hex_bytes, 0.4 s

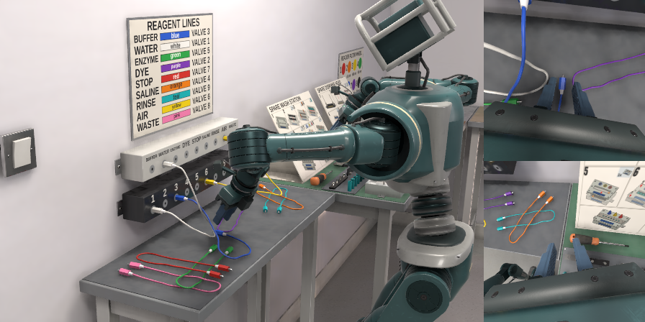R 306 478 2079, -57 82 7, 12 0 99, 30. L -49 610 1629, -42 84 34, 62 -1 79, 30. Base. Camera 1516, 0 26 96, 100 -1 0

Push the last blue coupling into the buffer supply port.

800800800800800800B9074B7FB9608A980072ABA9800800800
